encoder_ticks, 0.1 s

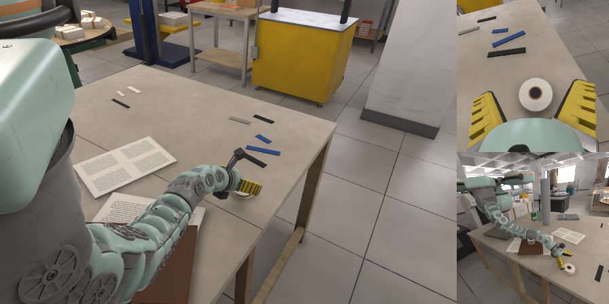R joints -45 13 -10 12 -44 -13 -145, 582 461 58, 64 51 -58, 62 -78 0, 87. Torso joints 614. Camera 391 -196 666, 18 78 -59, 98 -20 2
1531,2195,1931,2180,1547,1905,404,87,614

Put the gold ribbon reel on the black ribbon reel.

1471,2224,1981,2130,1509,1938,556,47,614
